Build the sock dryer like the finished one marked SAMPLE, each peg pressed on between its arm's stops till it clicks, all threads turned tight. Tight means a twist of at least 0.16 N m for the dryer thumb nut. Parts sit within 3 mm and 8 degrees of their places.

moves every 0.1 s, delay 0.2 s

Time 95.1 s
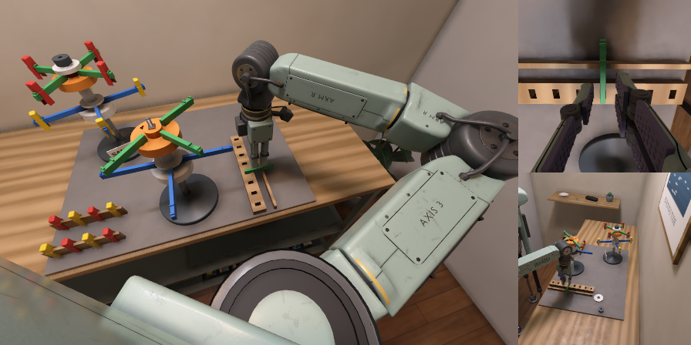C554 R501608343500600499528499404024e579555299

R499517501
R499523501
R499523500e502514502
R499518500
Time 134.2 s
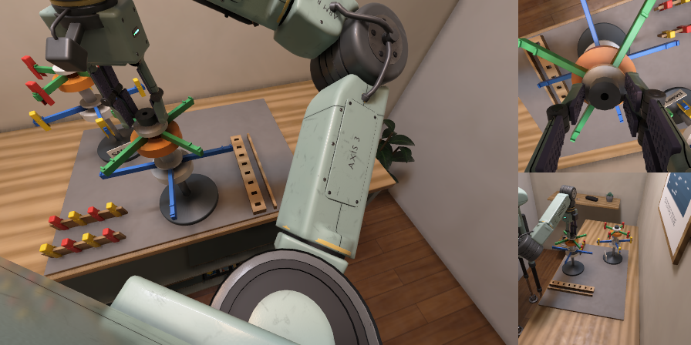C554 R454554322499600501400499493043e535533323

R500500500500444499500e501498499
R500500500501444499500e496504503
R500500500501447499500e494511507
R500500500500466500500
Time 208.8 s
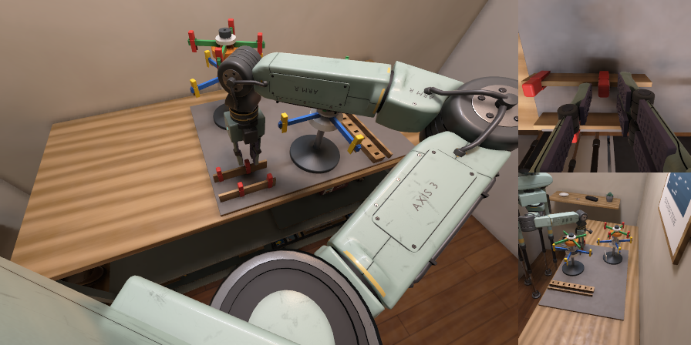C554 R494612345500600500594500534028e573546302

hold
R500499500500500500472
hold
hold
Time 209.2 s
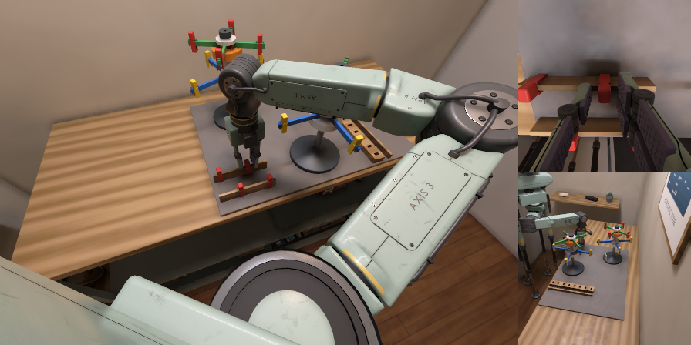C554 R494614345500600500594500534028e573548303

hold
hold
hold
hold
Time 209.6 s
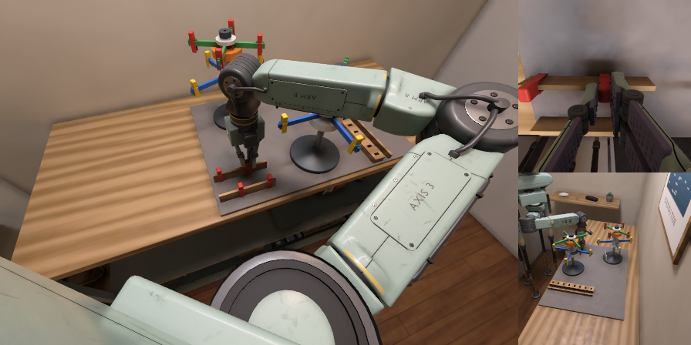C554 R494614345500600500594500534013e573547303

hold
hold
hold
R500490500
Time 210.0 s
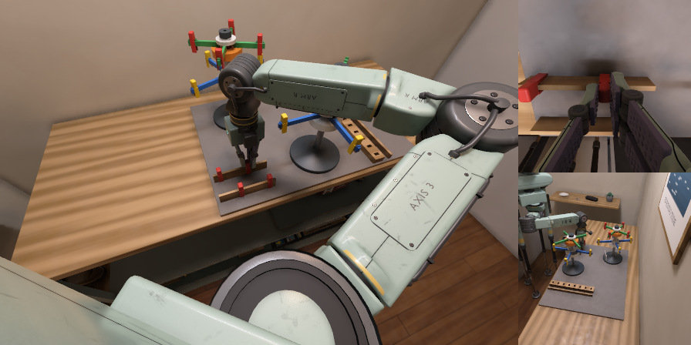C554 R494614345500600500594500534012e573547303

R500479500
R502469500
R504464500500498499500
R511459500500494500500
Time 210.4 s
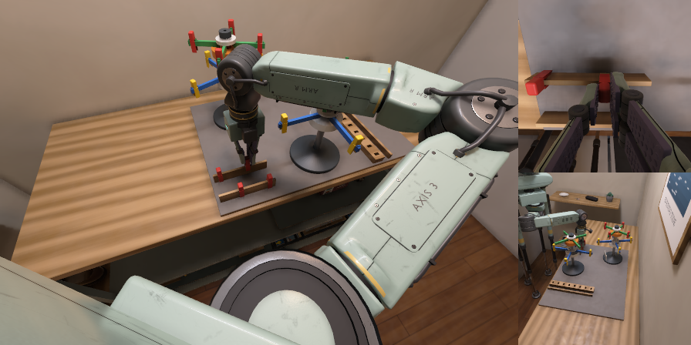C554 R493609345500600500594500535012e573546302

R518456499500489500500
R525454498499486500500
R528452498499484499500
R529452498500483499500
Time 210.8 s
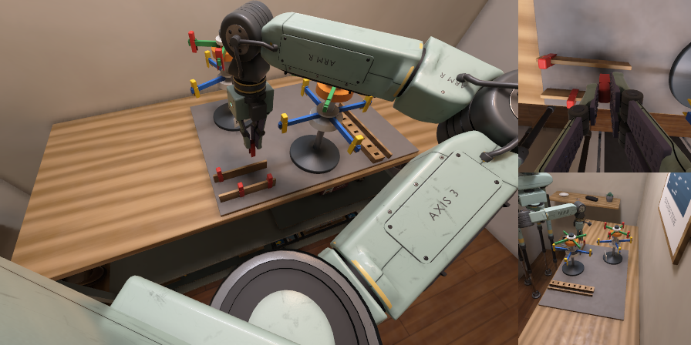C554 R499592345500600500590500544012e574540297

R530452498500482500500
R529452498499483500500e505498490
R529452498499483499500
R530453498500482499500
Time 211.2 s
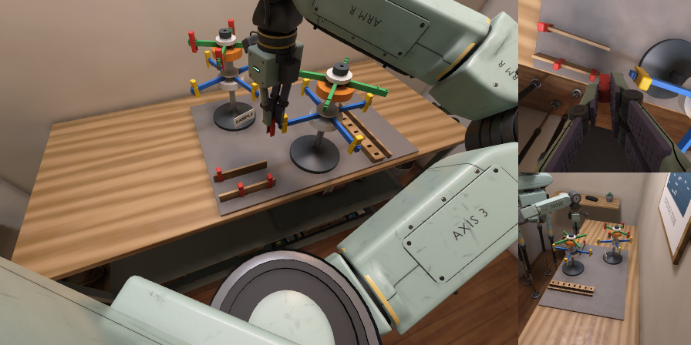C554 R511572344499600500577500564012e578537290

R532454498500482499500e499481483
R537461498499482499500e500477476
R540468497499483499500e500475471
R537483497500486500500e504486474
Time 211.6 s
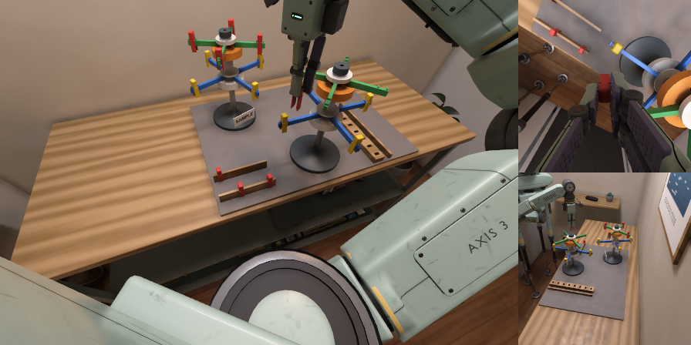C554 R523552343500600500559500581012e579534285

R528496498500490500500e505495481
R515503500
R506502500
hold
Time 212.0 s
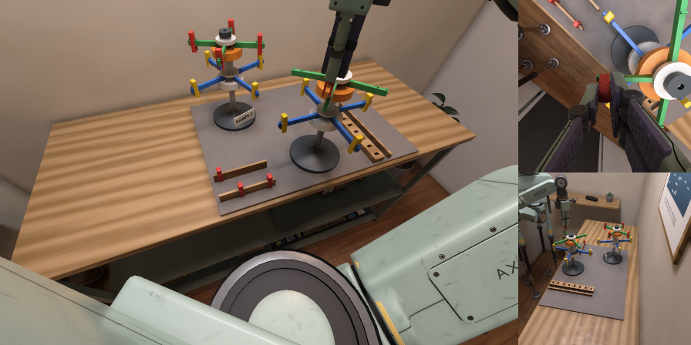C554 R537546342500600499543501590012e580528275

hold
R500504499501499499500
R500509498503499498500
R499511498504500498500
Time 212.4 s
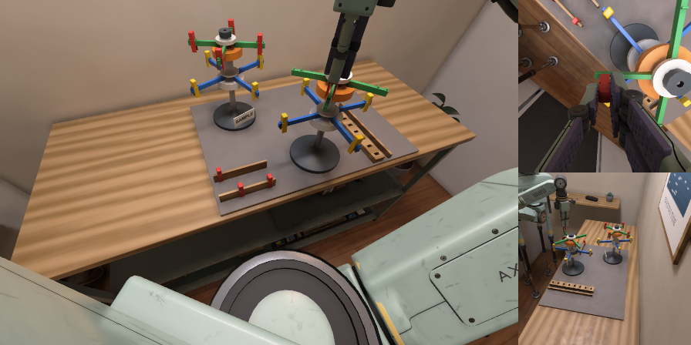C554 R537547341500600499543500590012e580528275

R499510499504500499500
R499506500503500499500
R500503500
hold
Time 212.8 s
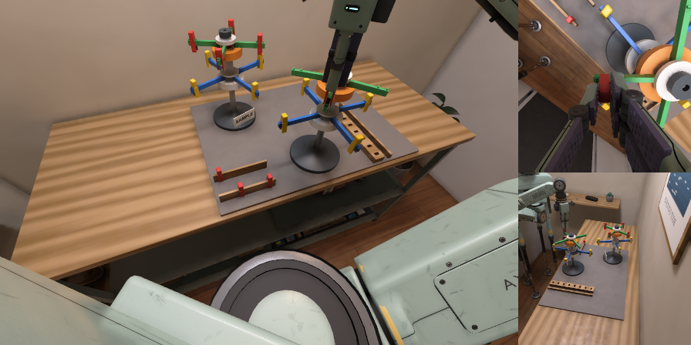C554 R537551341503600505542494591012e583530272

hold
R500504499503500499500
R499509497506500498500
R499511497507500497500
R499511498506500497500
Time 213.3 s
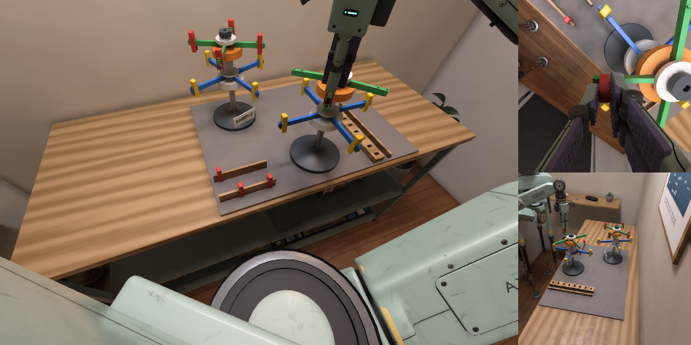C554 R537552341504600507542493590012e583530271

R499511499504500498500
R500510499503500499500
R500509499502500499500
R500509500
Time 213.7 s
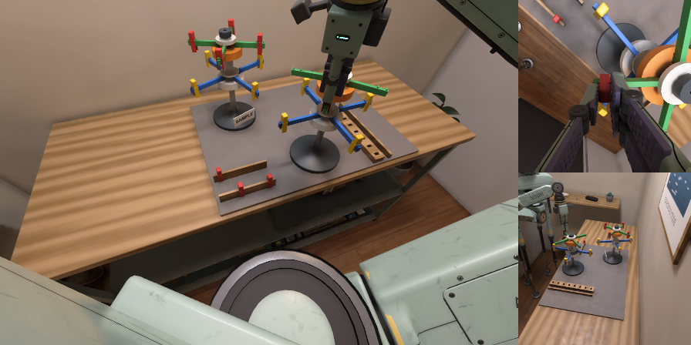C554 R536556340508599515542483589012e585532267

R500509501
R501507501500500500500
R501505500
R501504500
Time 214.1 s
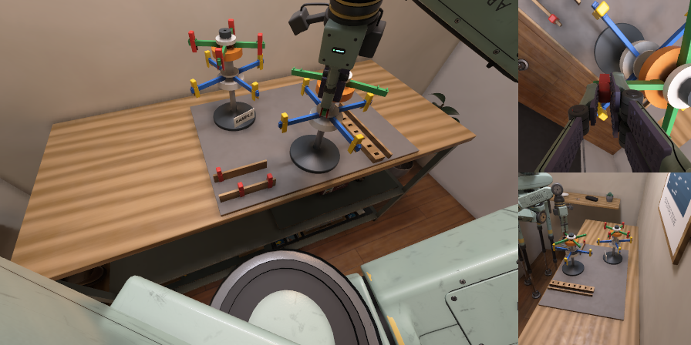C554 R536559340508598517541481589012e586534266

hold
hold
R501499502494500502500
R502495503490500504500
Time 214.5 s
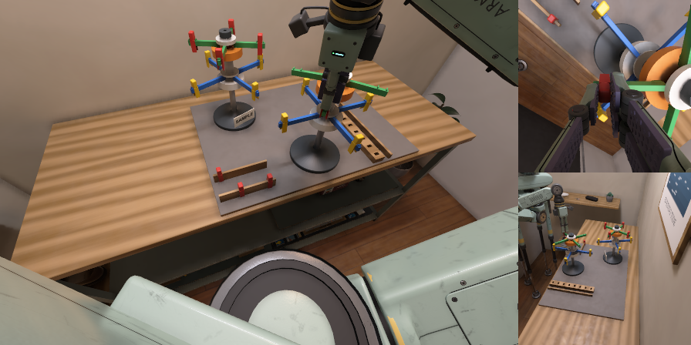C554 R536560340508598518541480589012e587534266

R502493504488500505500
R502492503490500504516
R501494502493500503500
hold
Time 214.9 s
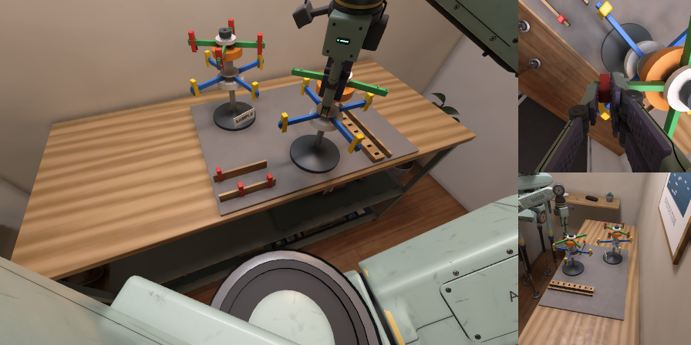C554 R537558340504600508542491590012e585533270

hold
hold
hold
hold
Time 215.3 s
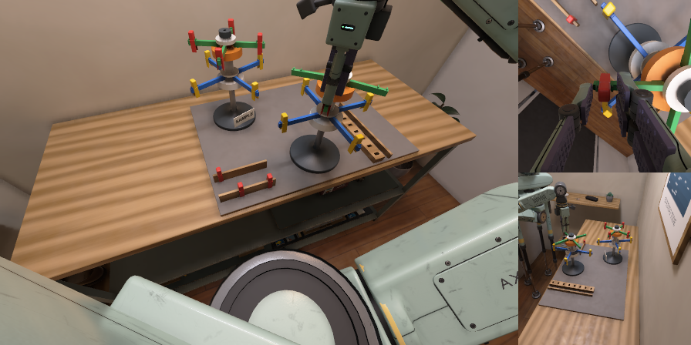C554 R537556341501600502542498591028e584532273

hold
R500490500
R497481499499501501500
R484478494498506501500
R469485489498512501500
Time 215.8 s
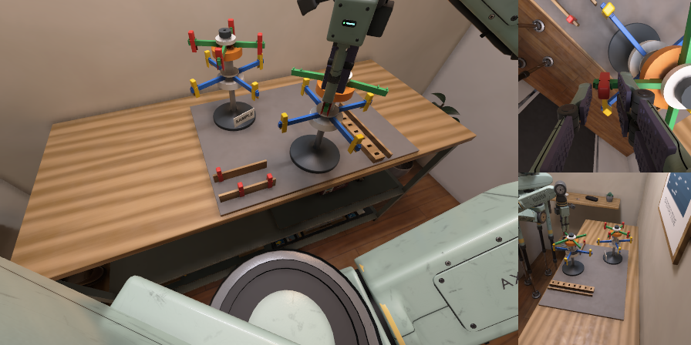C554 R537553341501600501542498591028e583531273

R462505487499517500500
R465526488500520500500
R474543491500521500500e506510502
R480550493500520501500e509517505
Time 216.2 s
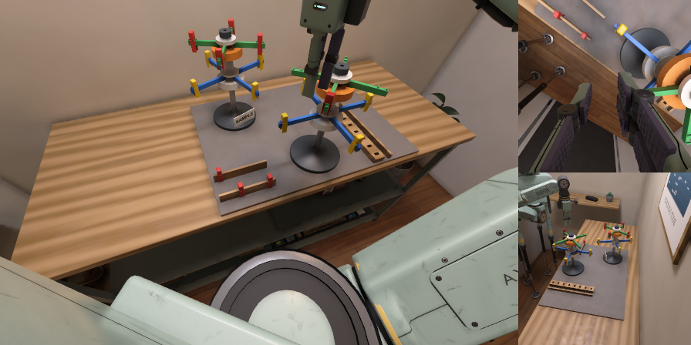C554 R525552337501600500558500582028e579525273

R484552494500519501500e511523508
R485552494500519500500e510524509
R485551495500518500500e507519509
R486551495500518501500e506521510
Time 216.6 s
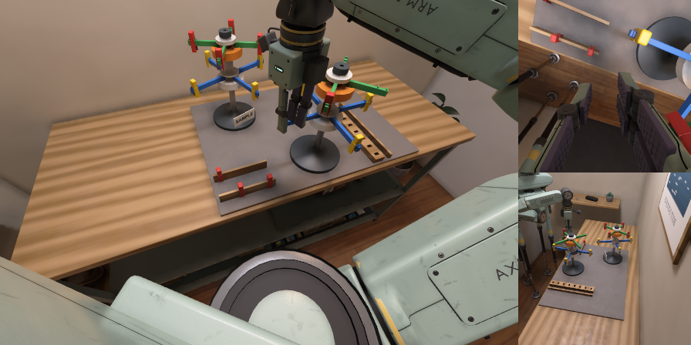C554 R516574334501600500580500560028e582532276

R487550495500518501500e507525512
R489548496501516500500e505522511
R492539498501510500500
R496528498500505500500
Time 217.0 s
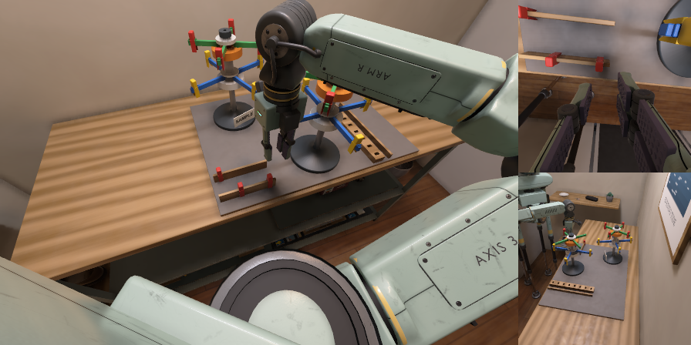C554 R511593332500600499591500540028e584539280

R499515499
hold
hold
hold
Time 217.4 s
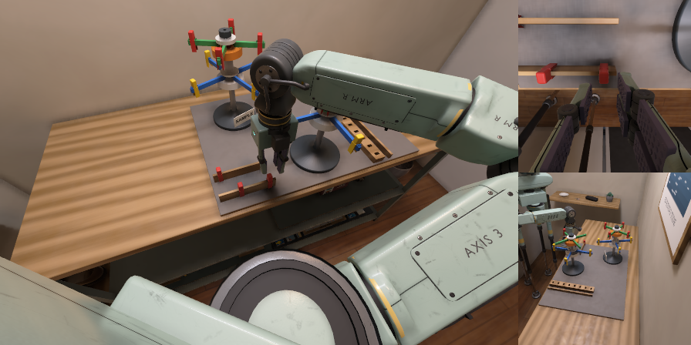C554 R510603331501600500594500534028e585543282

hold
hold
hold
R501500501
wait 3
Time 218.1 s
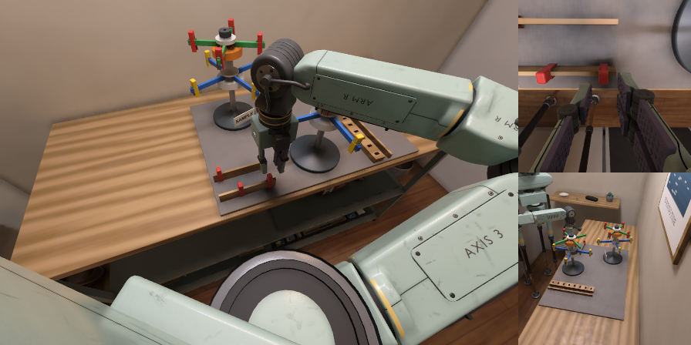C554 R510602332500600500594500534028e585543282

R499508500
R498517501
R498524501501499501500
R499523501
R500518500
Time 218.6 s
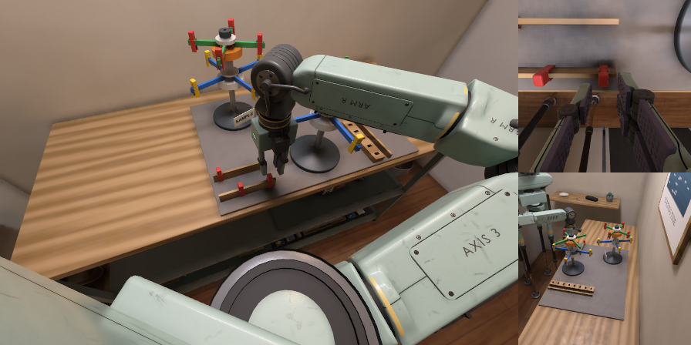C554 R510606332500600500594500534028e585544283

R500511500
hold
R500501500
hold
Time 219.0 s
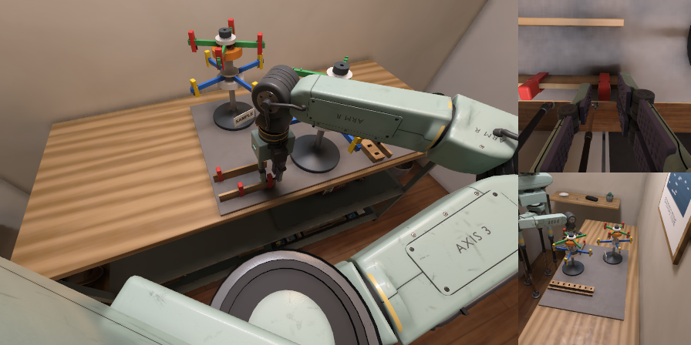C554 R509613332500600500594500535028e586548283

R500500500500500500472
hold
hold
hold
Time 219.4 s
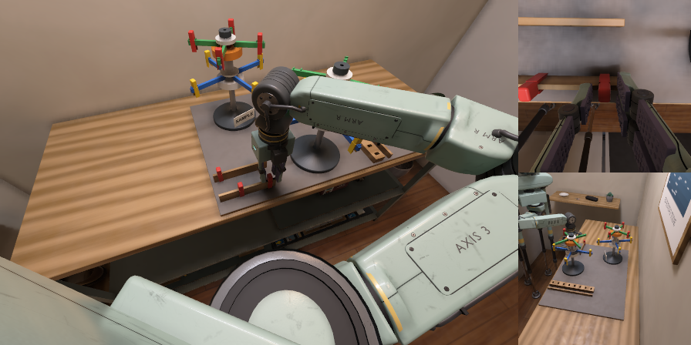C554 R509614332500600500594500535024e586548283

hold
hold
hold
hold
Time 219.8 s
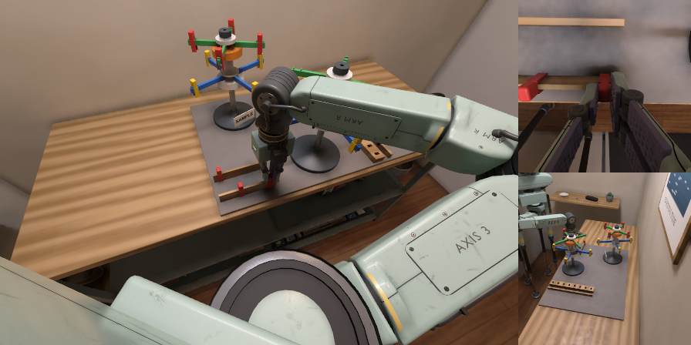C554 R509614332500600500594500535012e586548283

hold
hold
R500490500
R500480500
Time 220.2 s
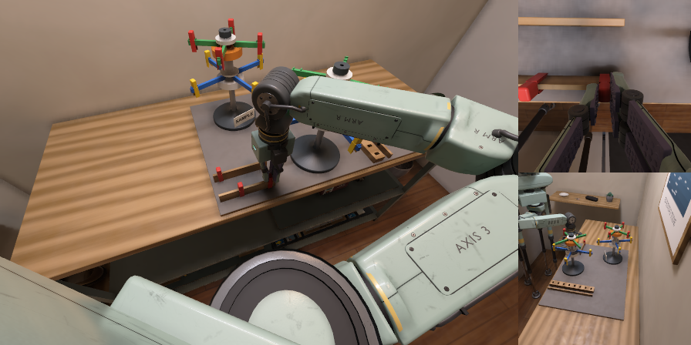C554 R509614332500600500594500535012e586548283

R500471501500501500500
R501467502499502500500
R502462506499505500500
R504459510500508500500
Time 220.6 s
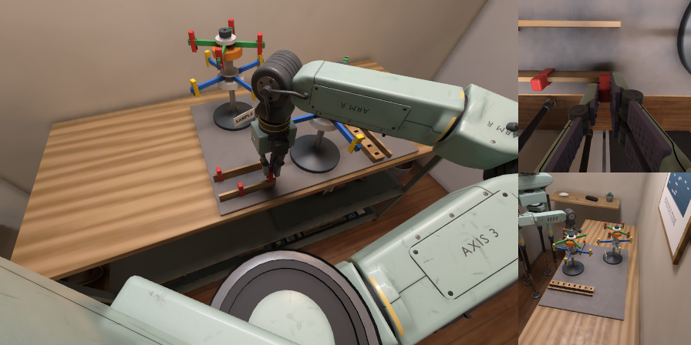C554 R509603332499600500594500534012e585543282

R506455514500511499500
R507452517500514500500e492487505
R507451518500515500500e492494511
R507452519500515500500e489489510
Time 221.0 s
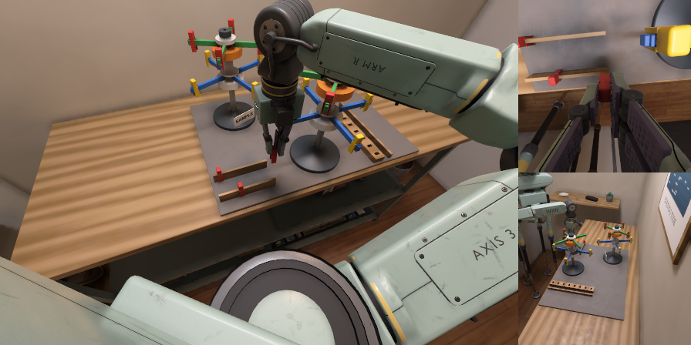C554 R512585338500600500598500519012e582536282

R507450519500515499500
R507450519500515499500
R508452520500515500500
R509454524500516500500
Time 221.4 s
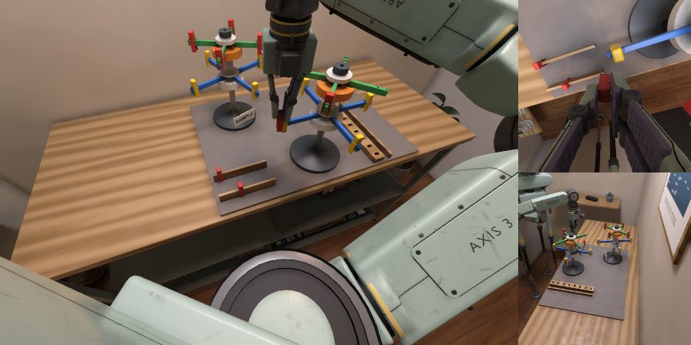C554 R514567344500600500600500501012e578532284

R511460530500517500500e482491519
R514467537500518499500e480496525
R517482543501516499500e481499524
R518492545501515499500
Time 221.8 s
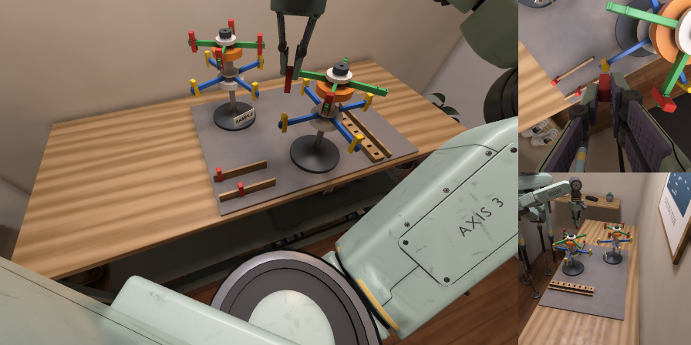C554 R519548357499600500597501475012e569523291

R515500538501512500500
R510505527501508500500
R506505514501504499500
hold
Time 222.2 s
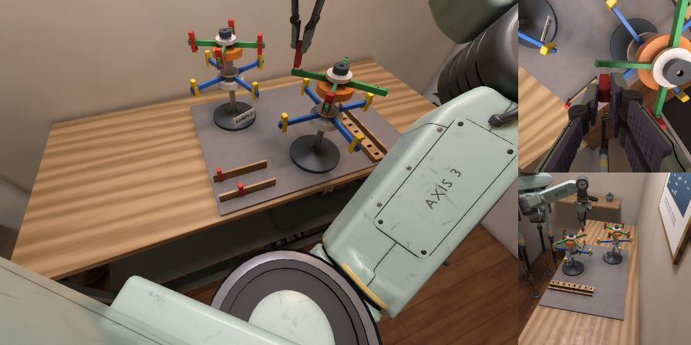C554 R525545370499600500592501460012e563523297

hold
hold
R499505501500500499500
R498510501499499497500
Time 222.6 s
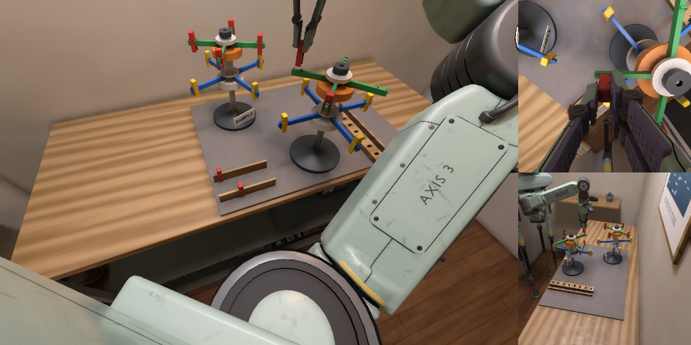C554 R526546373500600500591500458012e562523299

R498512501499499496500
R498511501498500496500
R499507500
hold
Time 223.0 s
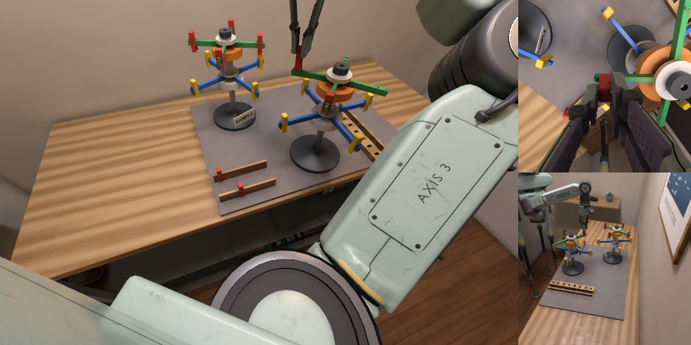C554 R525550373504600499591496459012e562524299

hold
hold
R499504501499500497500
R498509502497500493500
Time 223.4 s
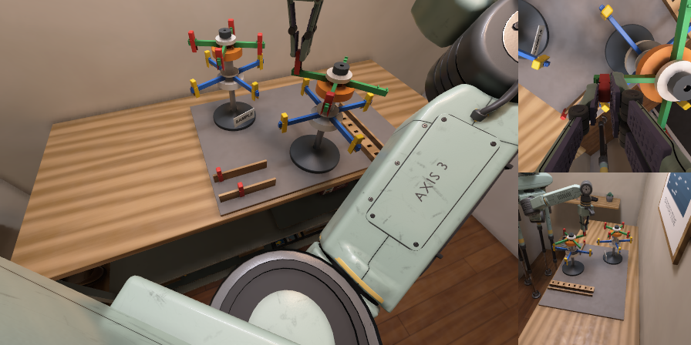C554 R525551373505600498591495459012e561524300

R497511502497500492500
R497511501498500494500
R498511500498500496500
R499511500498500497500
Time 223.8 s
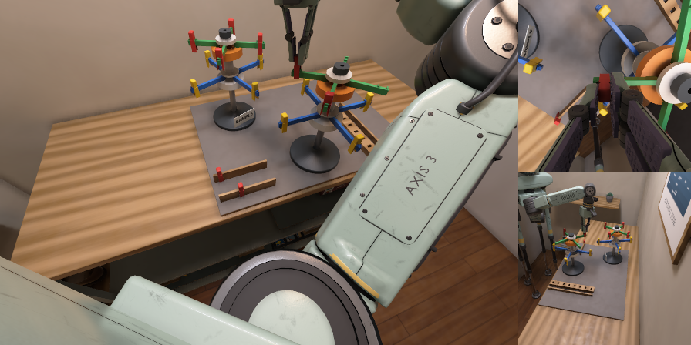C554 R524554374513599495590486459012e559524302

R500510501
R501510500499500499500
R501509500
R501507500
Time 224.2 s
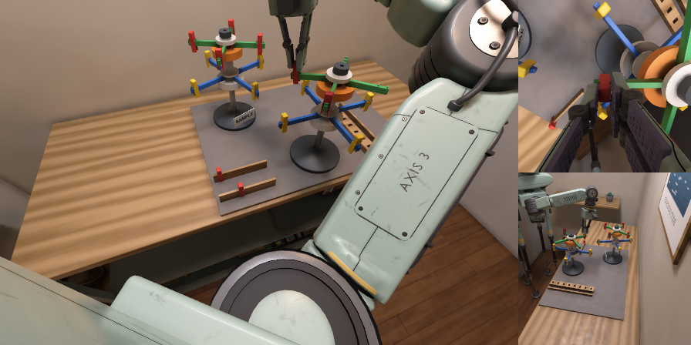C554 R524558374517598493589481459012e557524304

R500505500500500500500
R500505500
hold
hold
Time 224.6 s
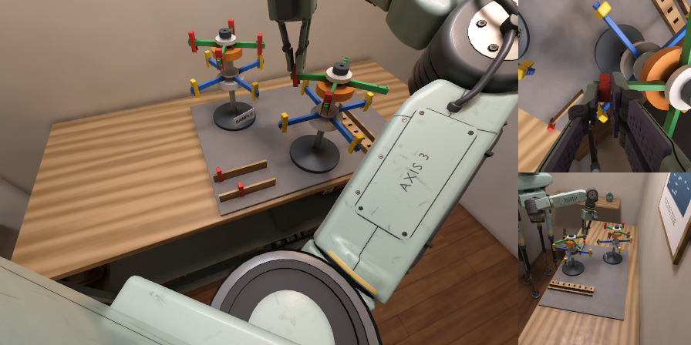C554 R524560374518598493589481459012e558525304

R502499500502500505500
R504495499504500510500
R504492499505501512500
R504492499504501511516
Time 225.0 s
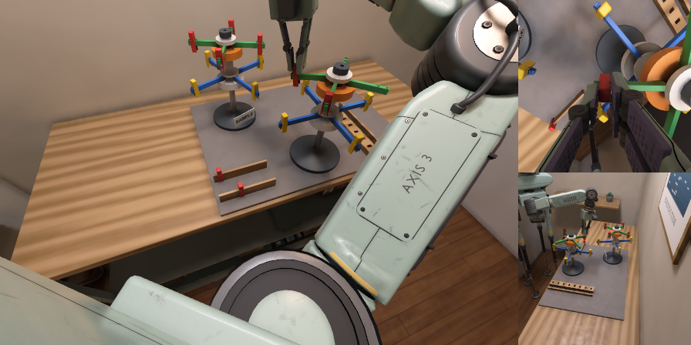C554 R524559374515599495590484459012e559525303

R502495499503500507500
hold
R500499500500500500500
hold
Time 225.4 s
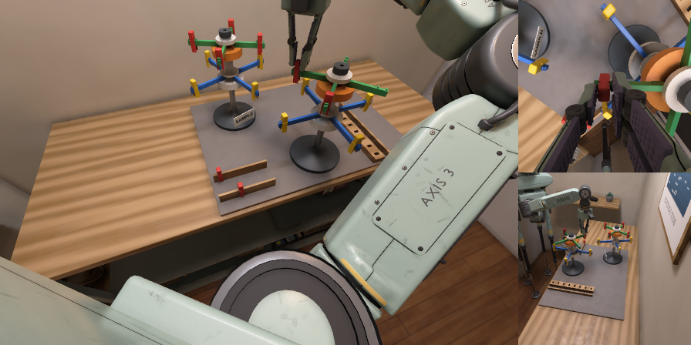C554 R525556373502600500591498458024e565527299

hold
hold
hold
R499489500500500501500
R498479497500499502500
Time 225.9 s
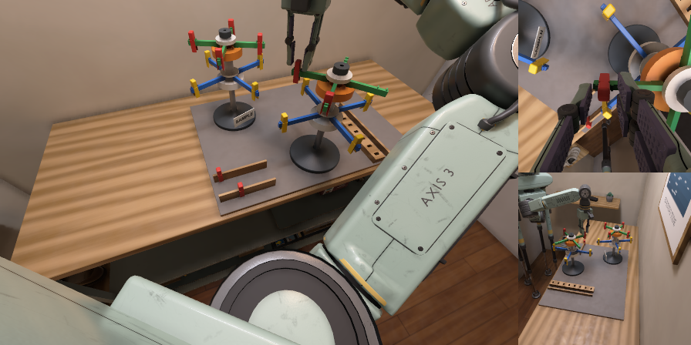C554 R525556373502600500591498458028e564527299

R488478484500494502500
R478487469500489501500
R472503461500486500500
R473520461500485500500
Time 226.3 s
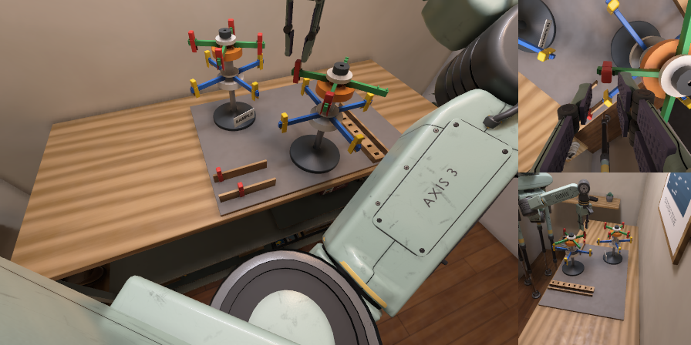C554 R522549369500600500593500463028e563524298

R474534463500483501500
R476539466499483501500
R477542467499484500500
R477543468499484500500
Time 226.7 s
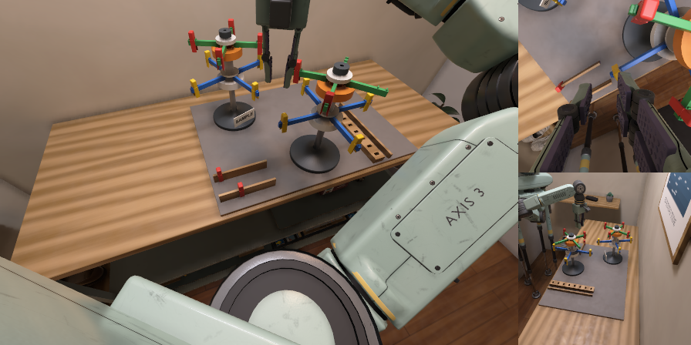C554 R511558354500600501599500484028e569526292

R477543468499484501500e512523504
R477544468499484501500e509523506
R478543470500485501500e506521507
R477544469500484500500
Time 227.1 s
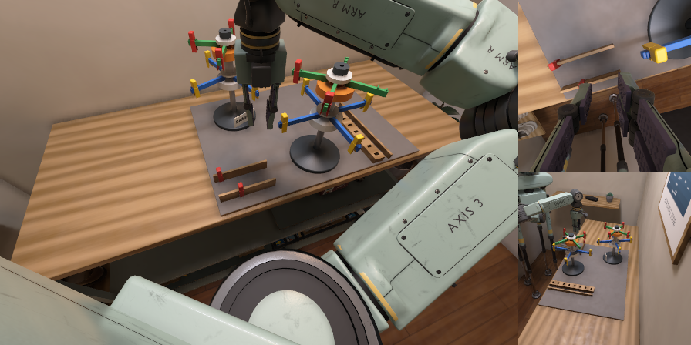C554 R500578339500600501600500509028e576536293

R478543469500484500500
R480542472499486500500
R487536481499491501500
R493528490499495501500
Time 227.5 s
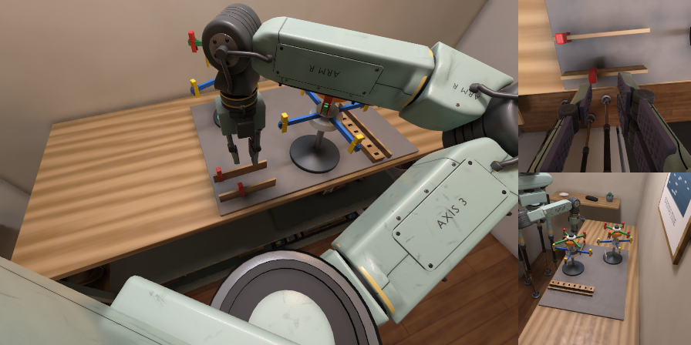C554 R493593328501600501596499528028e576541295

R498516496
R499506499
hold
hold
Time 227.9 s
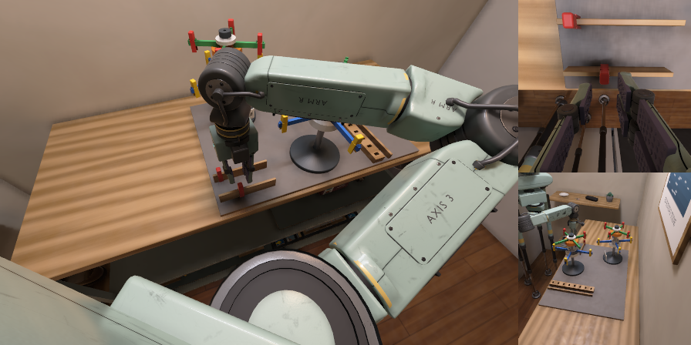C554 R490603324500600500594500534028e576546298

R500508501500501500500
R500517502
R500523502500501500500
R500522501
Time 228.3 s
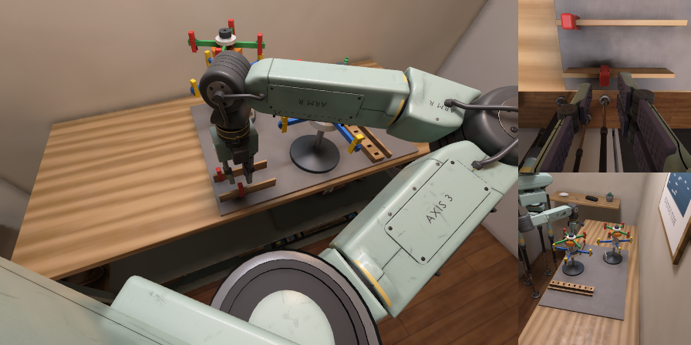C554 R490605325500600500594500534028e576546298

R500517500
R500511500
hold
hold
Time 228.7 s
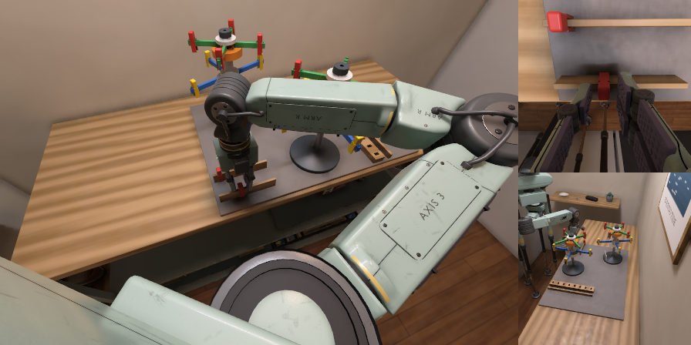C554 R490613325500600500594500533028e577549300

hold
R500500500500500500472
hold
hold
hold
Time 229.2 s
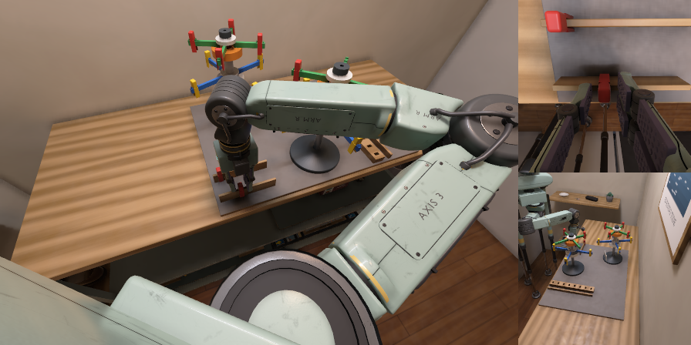C554 R490614325500600500594500533027e577550300

hold
hold
hold
hold
